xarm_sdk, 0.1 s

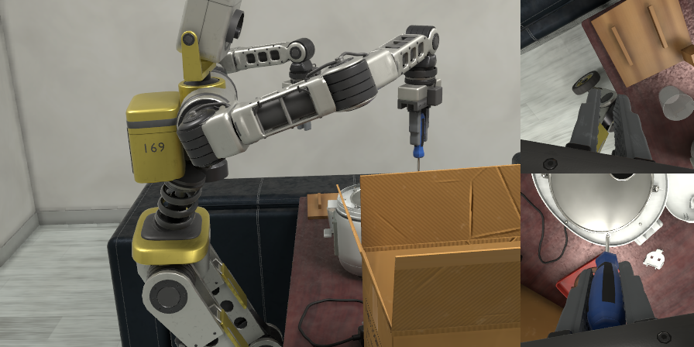R 498 -78 330, -2 -1 -100, 64 77 -2, 24. L 290 391 243, -1 0 -100, 69 -73 0, 15. Base. Camera 128 -1618 817, 1 94 -33, 100 -4 -7
right.set_servo_cartesian([498.5, -78.2, 330.2, -178.8, -0.6, 140.0])
right.set_gripper_position(185)
left.set_servo_cartesian([290.1, 390.7, 243.2, -179.8, 0.4, 43.5])
left.set_gripper_position(112)
base.move(0.0, 0.0, 0.0)

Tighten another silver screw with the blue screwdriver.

right.set_servo_cartesian([490.2, -78.3, 330.2, -179.2, -0.9, 166.0])
right.set_gripper_position(0)
left.set_servo_cartesian([290.3, 390.5, 242.9, -179.8, 0.3, 43.5])
